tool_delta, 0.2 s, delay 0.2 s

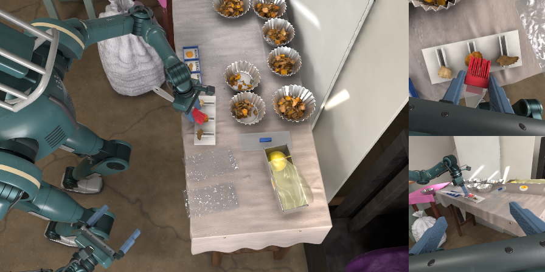R -220 1321 377, 60 7 80, 80 -7 -60, 110. L -17 1423 783, 22 97 -10, -43 1 -90, 40. Base. Camera 1471, 1 90 44, 100 -1 0

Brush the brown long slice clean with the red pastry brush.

R500500500 L490488499500499500490 B500500500
